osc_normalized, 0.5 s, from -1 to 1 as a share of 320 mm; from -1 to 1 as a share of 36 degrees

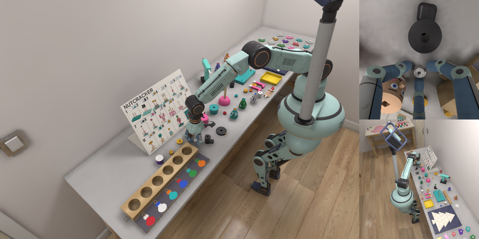R 324 543 15, 0 0 -100, -14 99 0, 30, tips 0 -23 146, 20 11 146, -20 11 146. Base. Camera -168 1191 970, 49 -53 -70, -77 -63 -6

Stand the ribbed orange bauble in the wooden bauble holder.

[0.004, -0.009, 0.320, 0.002, -0.002, -0.047, 0.58, 0.000, 0.000, 0.000, 0.000, 0.000, 0.000, 0.000, 0.000, 0.000, 0.000, 0.000, 0.000]
